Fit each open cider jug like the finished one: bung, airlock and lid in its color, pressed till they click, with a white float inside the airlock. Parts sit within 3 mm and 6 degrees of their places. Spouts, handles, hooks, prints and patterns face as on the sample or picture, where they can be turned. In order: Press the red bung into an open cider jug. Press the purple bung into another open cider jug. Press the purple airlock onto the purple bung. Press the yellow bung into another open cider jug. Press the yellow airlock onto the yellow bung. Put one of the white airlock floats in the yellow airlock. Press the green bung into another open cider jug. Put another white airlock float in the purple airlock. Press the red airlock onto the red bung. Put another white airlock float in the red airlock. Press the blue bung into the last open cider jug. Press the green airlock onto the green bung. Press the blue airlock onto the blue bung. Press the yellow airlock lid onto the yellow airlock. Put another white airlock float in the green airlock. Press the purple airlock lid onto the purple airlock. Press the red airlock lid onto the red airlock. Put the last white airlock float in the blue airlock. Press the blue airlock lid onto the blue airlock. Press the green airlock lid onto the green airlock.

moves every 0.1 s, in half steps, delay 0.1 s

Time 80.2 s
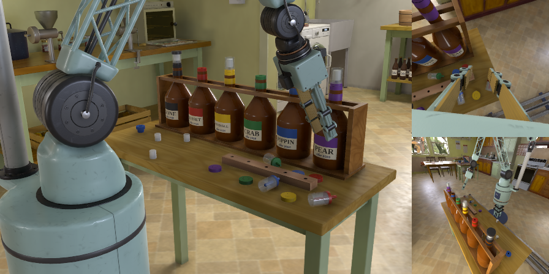C519 R580599544540589520532506406052e504414503

R476588452490512490500
R476592452487510490500
R478590458487508490500
R481576464488506492500
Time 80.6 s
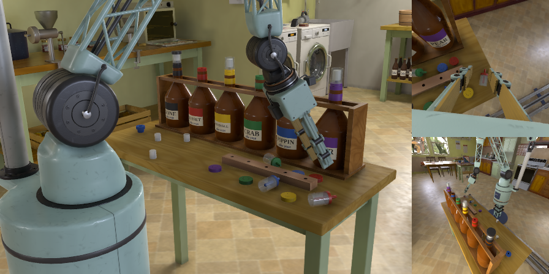C519 R576616535547587512526499403052e516424512

R487562475489504496500
R493542485
R496528493
hold
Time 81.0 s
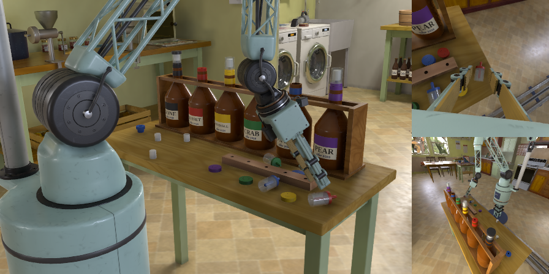C519 R574628530550586506523494403052e527436522

R500504500
hold
hold
hold
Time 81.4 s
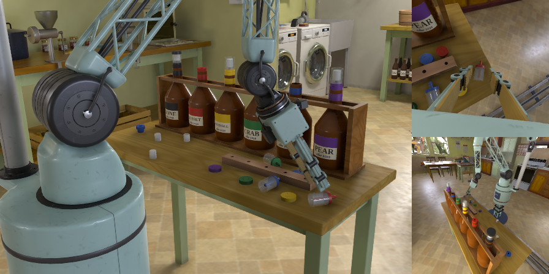C519 R573629530550586506523493403052e528437523

hold
R504518499
R508536501
R513550503
R510548502
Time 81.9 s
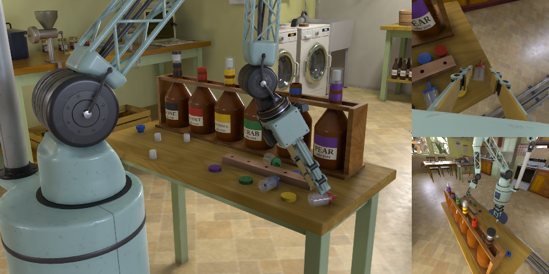C519 R574632530550587506523493403052e531441524

R508536501
R508524501
R503510500
hold
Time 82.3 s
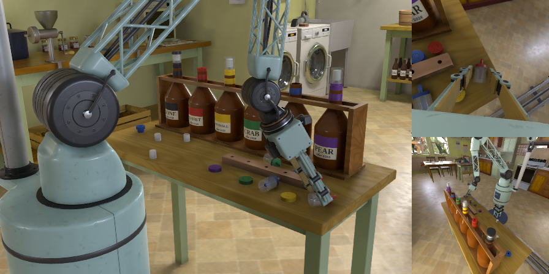C519 R576640530550587506523493403052e538449528

hold
R499500498500500500460
R500500500500502500460
R500500500500500500460
